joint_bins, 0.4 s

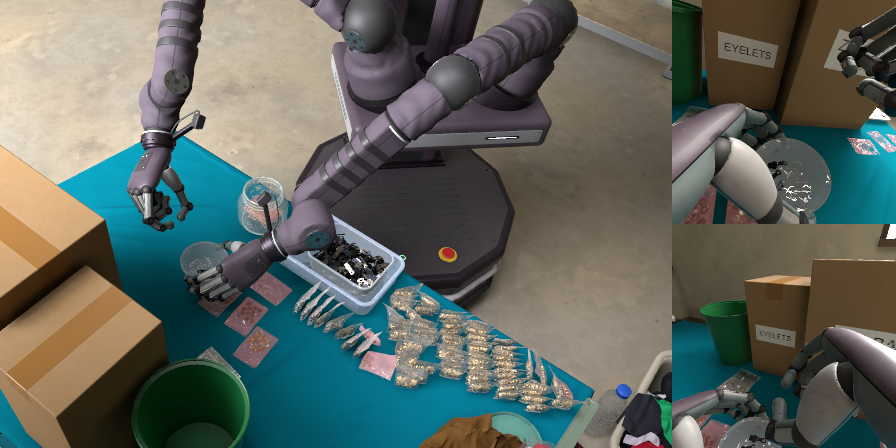R joints -47 -50 -96 120 -13 4 -23, 365 -594 188, 51 35 -79, 73 -65 18, 3, tips 16 28 121, 16 57 123, 7 35 79, -9 32 70, -23 32 62. L joints -50 96 11 63 -45 -16 70, 373 -548 77, -48 -59 -64, -78 63 0, 83, tips 15 7 140, 21 -92 141, 4 -90 140, -12 -87 136, -28 -90 120. Torso joints 268. Camera 1230 -526 1210, -63 17 -76, 16 98 9

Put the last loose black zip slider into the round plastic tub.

164 133 145 122 145 137 146 8 128 128 128 128 128 128 128 128 128 128 128 128 128 128 128 113 148 137 110 127 129 123 153 128 128 128 128 128 128 128 128 128 128 128 128 128 128 128 128
